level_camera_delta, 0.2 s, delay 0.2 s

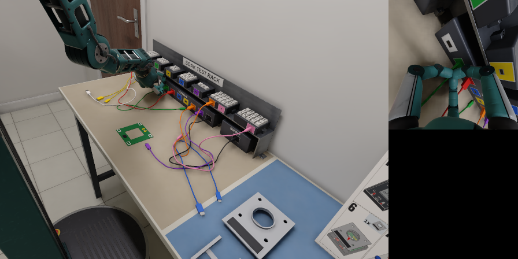R -102 522 993, 54 69 48, 84 -36 -41, 1, tips 0 -10 136, 5 3 134, -9 5 136. Base. Camera 554, 6 60 80, 100 -9 0

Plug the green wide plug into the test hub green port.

R498500498500500500499t500508496i492495495m510494493 B500500500
